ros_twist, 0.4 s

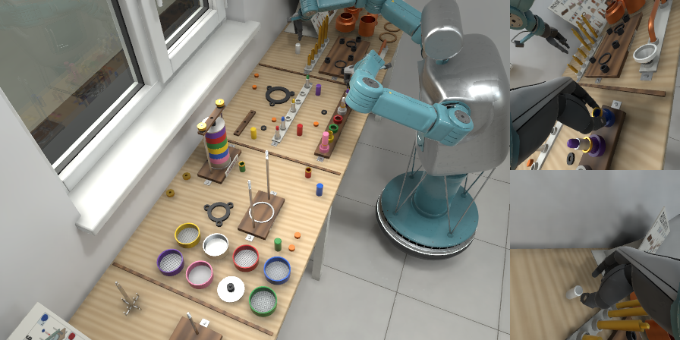R 699 -441 98, 0 -1 -100, 35 -94 1, 25, tips 15 19 124, 15 74 125, 6 44 74. L 444 -131 56, -1 0 -100, -64 77 0, 7, tips 15 -32 124, 15 -64 125, 6 -44 63. Base. Camera 541 1281 1177, 15 -63 -76, -98 -17 -5

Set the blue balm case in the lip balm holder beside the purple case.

right_twist: {linear: {x: 0.000, y: 0.000, z: 0.000}, angular: {x: 0.00, y: 0.00, z: 0.00}}
right_gripper: {position: 0.025}
right_thumb: {thumb_x: 0.000, thumb_y: 0.000, thumb_z: 0.000}
right_index: {index_x: 0.000, index_y: 0.000, index_z: 0.000}
right_middle: {middle_x: 0.000, middle_y: 0.000, middle_z: 0.000}
left_twist: {linear: {x: 0.000, y: -0.001, z: -0.012}, angular: {x: 0.00, y: 0.00, z: 0.00}}
left_gripper: {position: 0.000}
left_thumb: {thumb_x: 0.000, thumb_y: 0.000, thumb_z: 0.000}
left_index: {index_x: 0.000, index_y: 0.000, index_z: 0.000}
left_middle: {middle_x: 0.000, middle_y: 0.000, middle_z: 0.000}
cmd_vel: {linear: {x: 0.000, y: 0.000}, angular: {z: 0.000}}
